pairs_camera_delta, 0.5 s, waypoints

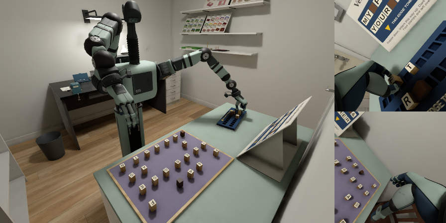R -135 21 535, 1 89 45, 66 33 -67, 81, tips 13 -10 103, 18 89 104, 3 90 105, -11 90 102. L 529 -3 1128, 2 89 46, -78 -27 56, 7, tips 14 -26 104, 14 -53 105, 5 -38 53, -8 -36 47. Base. Camera 561, -1 -89 -45

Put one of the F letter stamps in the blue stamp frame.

R: position x=+0 y=+0 z=+0 | L: position x=+1 y=+3 z=+4 rotation rx=+0.1 ry=+0.4 rz=-0.8 grip=-7 thumb thumb_x=+2 thumb_y=-16 thumb_z=-5 index index_x=+2 index_y=+14 index_z=-5 middle middle_x=+0 middle_y=+0 middle_z=+0 ring ring_x=+0 ring_y=+0 ring_z=+0 | base forward=+0 left=+0 turn_left=+0.0
